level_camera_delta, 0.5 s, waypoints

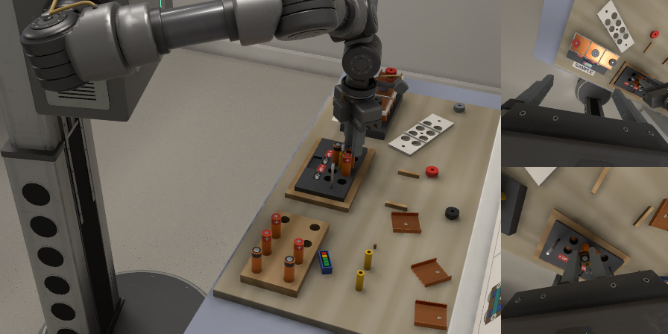R 204 860 1220, 0 100 0, 40 0 -92, 18. L 257 672 1474, 0 100 0, -16 0 -99, 110. Base. Camera 949, 0 60 80, 100 1 0

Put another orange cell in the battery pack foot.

R497477496500500500505 L500500500 B500500500
